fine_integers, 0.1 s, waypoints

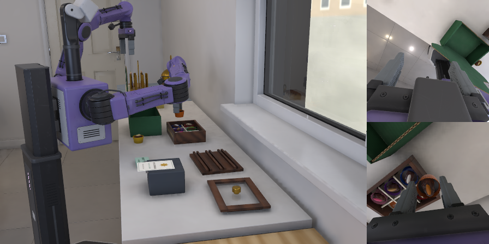R 534 -6 108, 0 1 -100, 71 70 1, 47. L 441 333 369, 0 0 -100, 0 -100 0, 94. Base. Camera -405 -1520 509, 52 81 -25, 84 -54 -2
53382,-606,10791,12162,28948,140,4703,44092,33302,36941,31406,-1,-5,9400,0,0,0

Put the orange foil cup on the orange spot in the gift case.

52245,-7805,10750,14470,27929,-38,4555,44085,33309,36944,31415,0,5,9400,-2,0,1
